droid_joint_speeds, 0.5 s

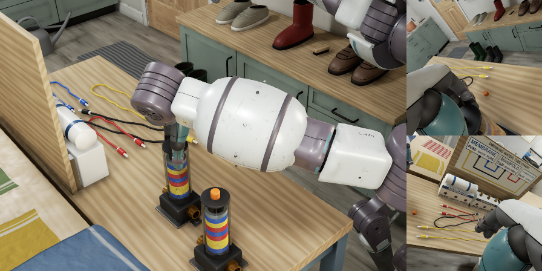R joints 149 86 -60 131 -83 108 -127, 451 -401 344, 0 0 -100, 99 -16 0, 119, tips 21 -14 152, 30 130 154, 6 130 155. L joints 131 20 -82 66 125 -85 -63, 811 -48 174, 1 -1 -100, 37 93 0, 50, tips 22 -22 153, 30 -92 155, 5 -92 155. Torso joints 318. Camera 1127 786 859, -34 -74 -59, -89 45 -5

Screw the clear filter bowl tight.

[0.07, -0.01, -0.06, 0.00, 0.00, 0.00, 0.00, 0.00, 0.000, 0.000, 0.000, 0.000, 0.000, 0.000, 0.000, 0.000, 0.000, 0.13, -0.49, -0.29, -0.73, 0.18, -0.97, -1.58, 0.71, 0.000, 0.000, 0.000, 0.000, 0.000, 0.000, 0.000, 0.000, 0.000, -0.003]
